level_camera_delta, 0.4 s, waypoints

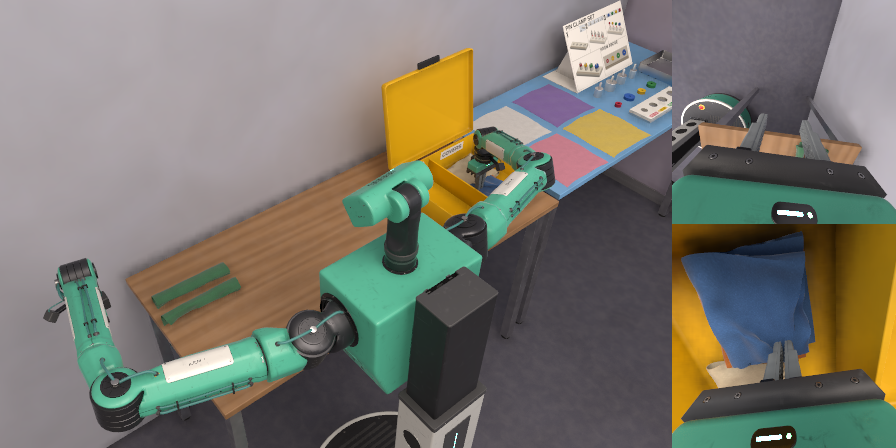R 503 1485 1837, 1 100 0, -79 1 -61, 4. L -621 1303 1034, -1 100 1, -61 -1 79, 49. Base. Camera 1519, -1 67 74, 100 1 0

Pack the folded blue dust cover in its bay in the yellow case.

R500504500500500500497 L500500500501499500499 B501501500
